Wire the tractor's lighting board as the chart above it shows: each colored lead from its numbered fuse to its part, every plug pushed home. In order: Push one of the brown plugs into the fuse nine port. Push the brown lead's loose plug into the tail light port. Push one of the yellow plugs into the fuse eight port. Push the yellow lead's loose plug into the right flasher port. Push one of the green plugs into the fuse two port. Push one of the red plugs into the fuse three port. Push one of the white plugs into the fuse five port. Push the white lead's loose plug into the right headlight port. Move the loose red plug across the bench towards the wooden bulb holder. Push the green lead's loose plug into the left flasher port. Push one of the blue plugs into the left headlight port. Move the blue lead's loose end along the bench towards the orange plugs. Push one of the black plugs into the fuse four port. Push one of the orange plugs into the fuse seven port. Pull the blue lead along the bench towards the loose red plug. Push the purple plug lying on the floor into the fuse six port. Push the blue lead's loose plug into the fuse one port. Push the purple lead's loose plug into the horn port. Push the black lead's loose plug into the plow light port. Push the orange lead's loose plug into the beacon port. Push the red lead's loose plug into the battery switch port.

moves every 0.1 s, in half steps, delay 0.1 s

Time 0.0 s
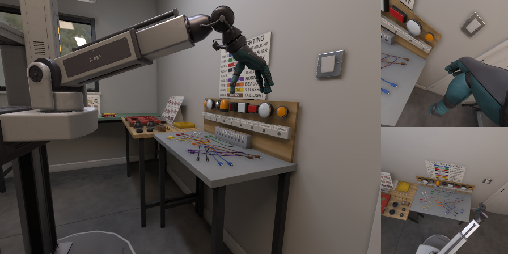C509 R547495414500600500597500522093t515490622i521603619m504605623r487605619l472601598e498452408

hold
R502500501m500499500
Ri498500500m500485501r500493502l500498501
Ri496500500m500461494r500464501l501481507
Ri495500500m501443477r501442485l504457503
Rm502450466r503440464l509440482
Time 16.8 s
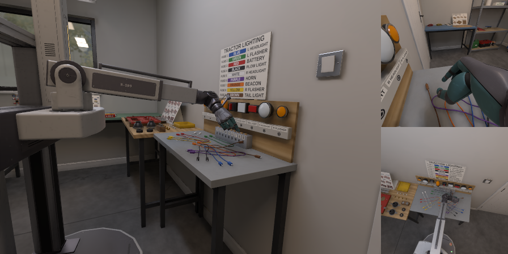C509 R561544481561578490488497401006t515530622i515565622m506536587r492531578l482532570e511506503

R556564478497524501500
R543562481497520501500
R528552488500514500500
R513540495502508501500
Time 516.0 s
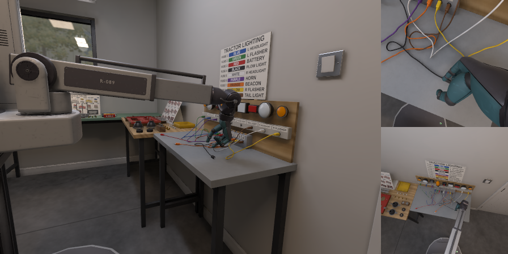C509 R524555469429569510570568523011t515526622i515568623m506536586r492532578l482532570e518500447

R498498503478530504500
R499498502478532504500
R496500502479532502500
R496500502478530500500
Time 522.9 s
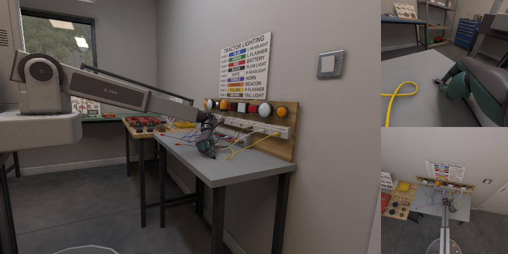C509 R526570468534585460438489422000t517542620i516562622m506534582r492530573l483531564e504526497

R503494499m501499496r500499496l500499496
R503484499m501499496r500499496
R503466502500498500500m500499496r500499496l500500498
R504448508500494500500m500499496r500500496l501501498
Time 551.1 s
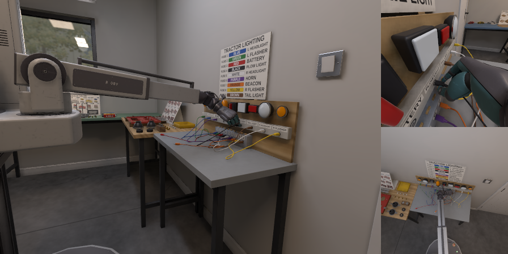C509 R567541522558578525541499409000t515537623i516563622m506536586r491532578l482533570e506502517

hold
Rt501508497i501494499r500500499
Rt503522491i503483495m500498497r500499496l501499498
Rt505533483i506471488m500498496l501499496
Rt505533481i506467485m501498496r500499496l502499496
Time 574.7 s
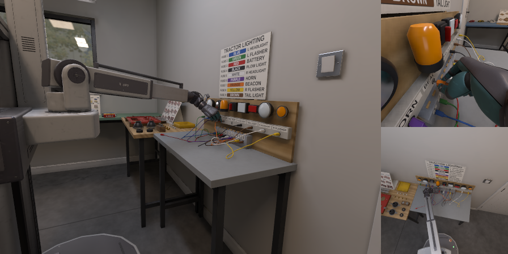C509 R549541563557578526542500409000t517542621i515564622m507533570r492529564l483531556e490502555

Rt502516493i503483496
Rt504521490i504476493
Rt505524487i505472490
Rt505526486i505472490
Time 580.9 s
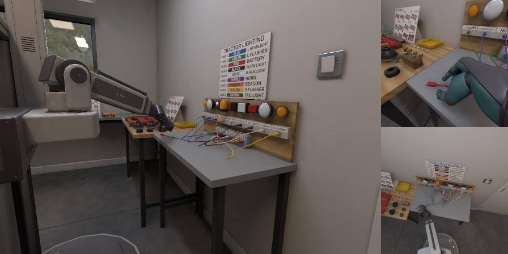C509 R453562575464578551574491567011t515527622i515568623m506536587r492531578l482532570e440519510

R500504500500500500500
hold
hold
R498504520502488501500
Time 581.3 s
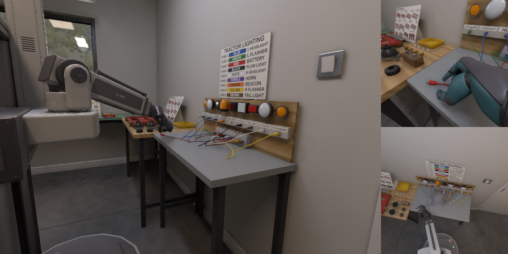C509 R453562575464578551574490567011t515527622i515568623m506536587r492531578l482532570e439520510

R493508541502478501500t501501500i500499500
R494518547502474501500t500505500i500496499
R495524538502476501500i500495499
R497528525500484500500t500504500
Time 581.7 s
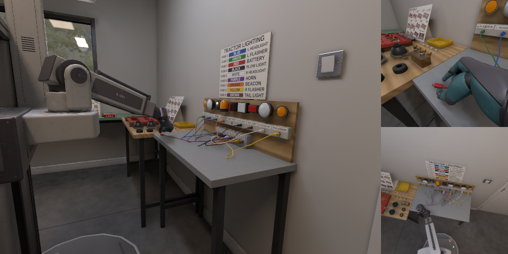C509 R451565583457578545563490577007t515529622i515566622m506536587r492531578l482532570e444522517

R499528512t500504500i500501500
R501518503t500504500
R503508499t500504500
Rt500503500
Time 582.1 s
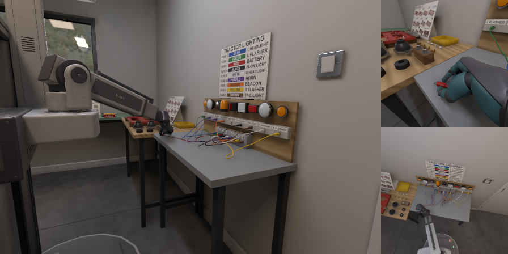C509 R450570585455578543559490580001t516535622i515565622m506536587r492531578l482532570e446527521

R503504499t499503500i500503501
Rt498503500i499506501
R502500501t498503499i500499500
Rt500515494i502484497m500499497r500499497l501500498
Rt502526487i505470491m500498496r500499496l502499496
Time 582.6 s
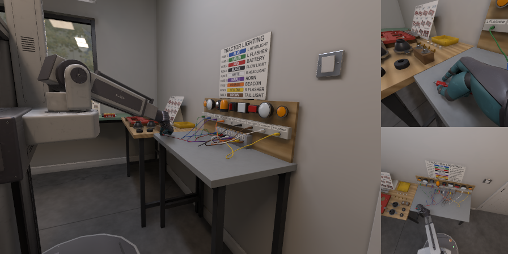C509 R450570585455578543559490580000t516539621i515567623m506536587r492531578l482532570e446527521

Rt503527485i505471489m500498496r500499496
Rt503521489i502478492m500498496r500499496l502499496
Rt504522489i500478492m500498496r500499496l501499496
Rt505522488m500498496r500499496l501499496
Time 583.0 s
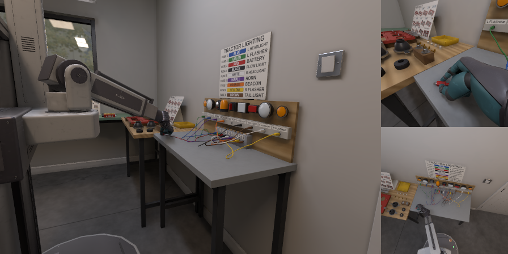C509 R450570586455578543559490580000t515542620i517562622m506536584r492530574l483531565e446527521

Rt505523488i502476492m500498496r500499496l501500496
Rt505524487i501476491m501498496r500499496l501500497
R501496496i502474490m501499496r500499496l501500498
R498486492t505525486m501499496r500499496l500500498
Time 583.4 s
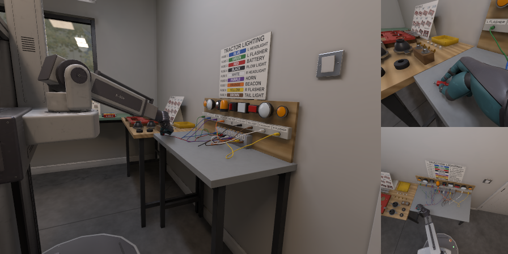C509 R450570585455578543559490580000t516542620i516563622m506535582r492528569l484530560e446527521

R500472483
R506456467t505526485i505473490m500499496r500500497l500501499
R518446447m500499496r500500497l500501499
R532446430t505528484i506471489m500499496
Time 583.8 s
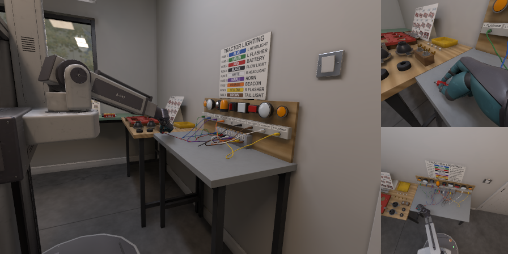C509 R451563580455578543559490580000t516542620i516563622m507534578r492528566l483530558e446519514

R545448422t505528483i506469487m500499496r500501498
R554454418m500499496
R563458420m500499496r499501498
R571464423t504528483m500499496
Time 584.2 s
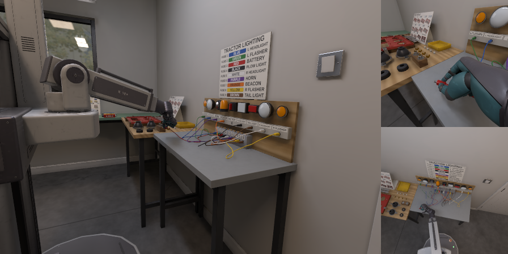C509 R459553566455578544559490580000t517543620i516563622m507533574r492528565l483531557e451513503

R577468427
R582472431
R589474435
R593476440
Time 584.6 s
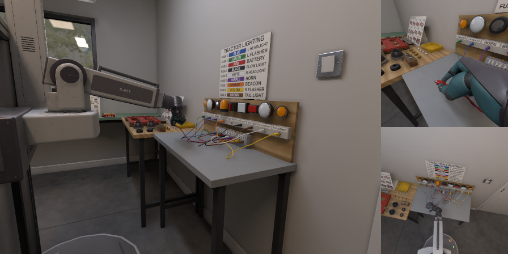C509 R476545549455578544559490580000t518543620i516563622m507532570r492529564l483531557e468506488

R593478447500504500500
R594482453500512500500t503528483
R582486462501522503500
R565490472501530503500
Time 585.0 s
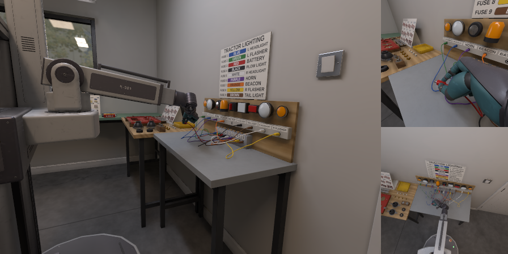C509 R496541538457578546564490576000t517543620i516563622m507532570r492529564l483531557e481503480

R550494481500536500500
R541494487500538500500
R538494490501540503500
R537496492501540503500
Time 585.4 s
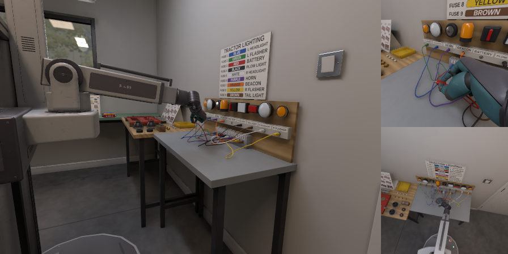C509 R507539535469577556581491557000t517543620i516563622m507532570r492529564l483531557e479502478

R536498493500538500500t502527484
R536498493500538500500
R537498496501538503500
R536498498501538503500
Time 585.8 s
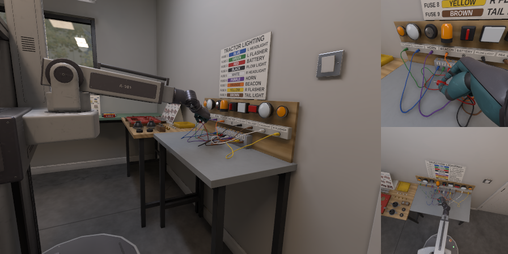C509 R515538533484576563594492533000t517543620i516563622m507532570r492529564l483531557e476501479

R536498498500540500500
R534498500500538500500
R534498504502538501500
R533498506502534501500
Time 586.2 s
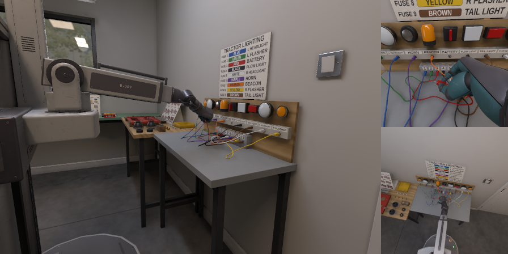C509 R523538533501576565600494506000t517543620i516563622m507532570r492529564l483531557e474500485

R530498506500532500500
R530500506499532502500
R529500508501534503500
R530500509502536501500
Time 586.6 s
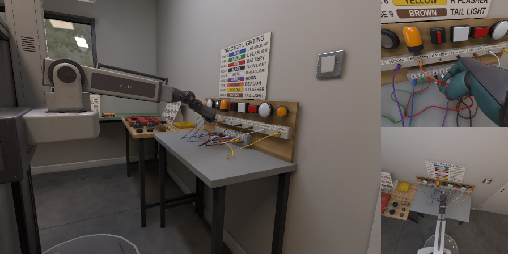C509 R530538534515576563598496482000t517543620i516563622m507532570r492529564l483531557e475500492

R530502509500536500500
R532502510499538502500
R534502511501538503500
R532502513501538503500
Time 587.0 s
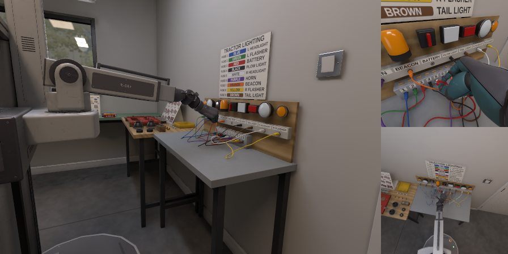C509 R536538535528576558591497459000t517543620i516563622m507532570r492529564l483531557e476500500

R531504514499538502500
R530504513499538502500
R530504513501538503500
R529504515501538503500
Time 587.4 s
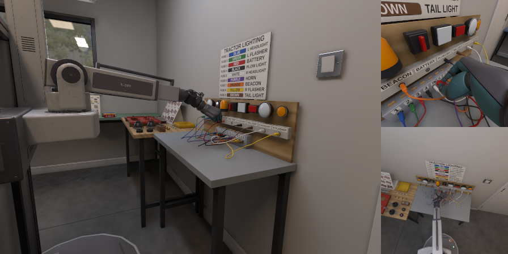C509 R543538537542577548577498436000t517543620i516563622m507532570r492529564l483531557e480500512

R529506515499538502500
R529506515500536500500
R527504517502532501500
R527504514501526503500
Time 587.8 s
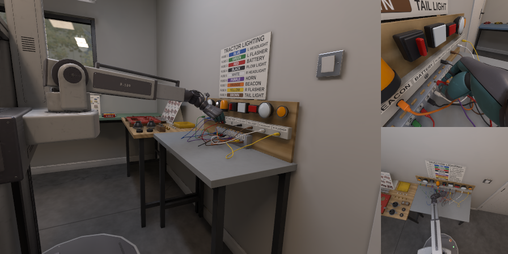C509 R549539540553577535556499417000t517543620i516563622m507532570r492529564l483531557e487501526

R524506512499520502500
R520506509499512502500
R515504506500506500500
R509502501
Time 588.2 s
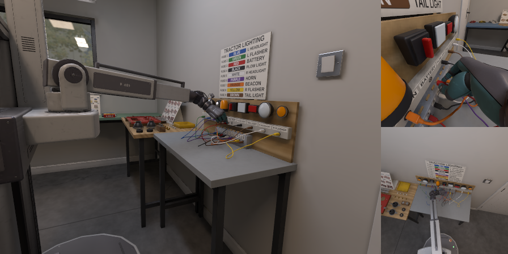C509 R555540542557578527543500410000t517543620i516563622m507532570r492529564l483531557e494502536

hold
hold
R507500497
R511500498t502527484i506468486
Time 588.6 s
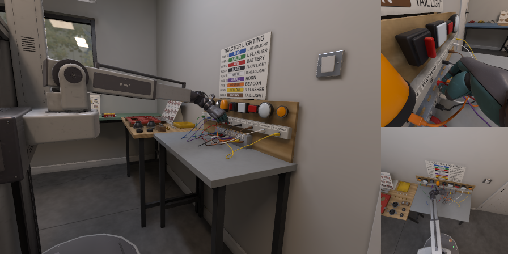C509 R556541542558577527542500409000t517543620i516563622m507532570r492529564l483531557e495502536

R514500500
R513500502
R510500502
R508500503
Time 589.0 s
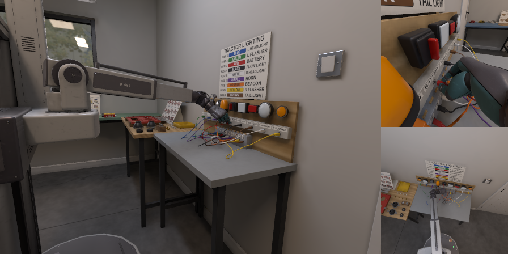C509 R558541543557577527542500409000t516543620i516563622m507532570r492529564l483531557e497502536

hold
hold
hold
R506502502
R508502503t503527484i506466485
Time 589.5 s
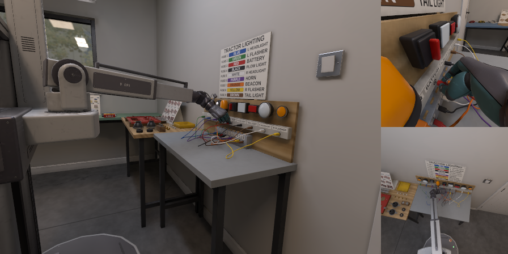C509 R558540543558577526542500409000t516543620i516563622m507532570r492529564l483531557e498502536

R510502507
R513502509
R514504512
R514504515
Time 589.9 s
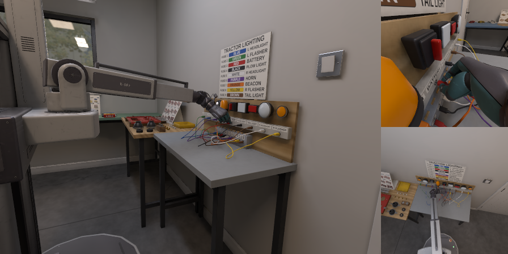C509 R559540543558577526542500409000t514543620i516563622m507532570r492529564l483531557e499502537

R513506519
R513506519t507526485
R514506515t508527484i506466486
R513506509
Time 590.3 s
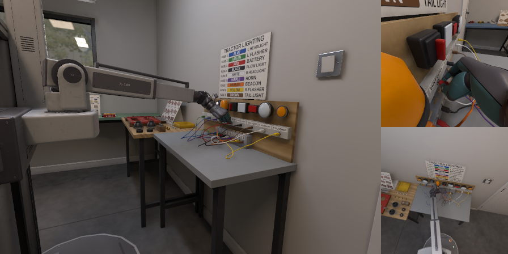C509 R560540545558577526541499409000t512545619i516565623m507533570r492529564l483531557e500502539

R511506505
R512506504
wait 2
R508504503t504514493i503482495r500500499
R506502502t501500500i500499500r500500501
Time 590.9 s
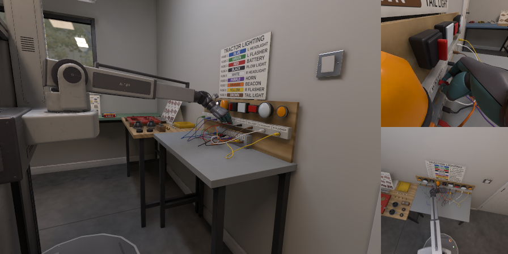C509 R560540545558577526542499409000t512545619i515565622m507533570r492529564l483531557e500502539

R506500499t500499500i500501500r499500500
R505500496r500500499
R503500492t500500499i500501500r500500499
R500498490
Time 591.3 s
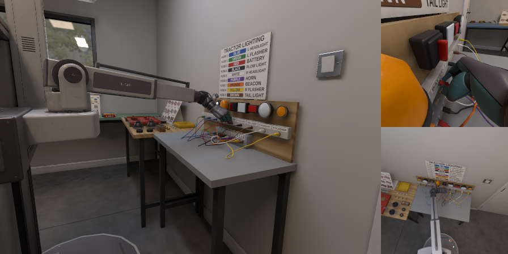C509 R561540545558577527542500409000t511541620i515567623m507533570r492529565l483531557e500501538

R491488489i500501500
R480478486i500499500
R462464481t501504499i500498500
R448454476t501497501i500501500m500500503r500500502l500500502
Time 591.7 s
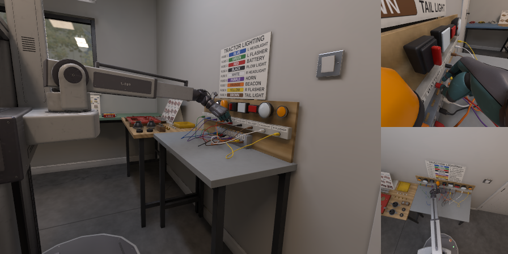C509 R556536541557577527542500409000t512542619i515566623m507532570r492529565l483531557e496497535

R437450471t502486502i500506500m500501508r500501505l500500506
R430450468t502480502i500511500m500500509r500501506l500499507
R424454466t502480502i500513500m499502509l500501506
R422458465t501484501i499513500m499502506r499501503l500501504
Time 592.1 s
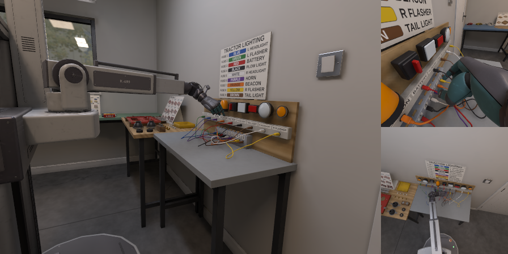C509 R541525535558577527543500410016t514524621i515576623m507533579r492529571l482530563e481488527

R422462465t501486501i500512500m500503506r499501503
R422464465t500487500i500511499m500501503r500501503l500501502
R422466465t500488500i500510498m500501503r500501503l500501502
R422466465t500489500i500510498m500501503r500501503l500501502
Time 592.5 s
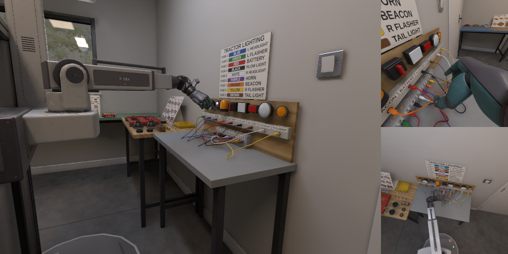C509 R524517527558577527543500410041t515507622i515591622m506535585r492531575l482532566e465482519

R431472469t500489500i500510497m500501502r500501503l500501505
R445476474t501489500i501509497
R461484483t500489500r500500501l500500503
R474488489t500493500
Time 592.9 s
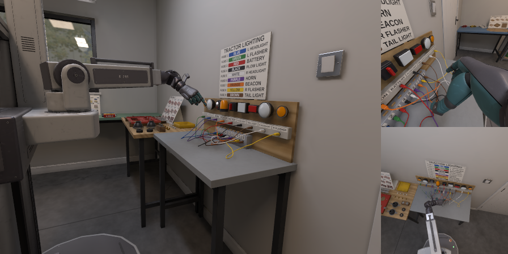C509 R512512521558577527543500409061t515494622i516603619m506536587r492532578l482533570e453477513

R489494495
hold
hold
hold
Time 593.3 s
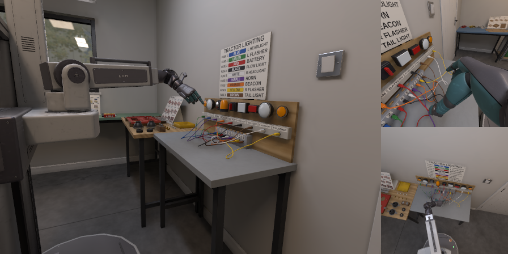C509 R510511521558577527542500409065t515490622i516603619m506536587r492532578l482532571e451477512

hold
hold
hold
hold
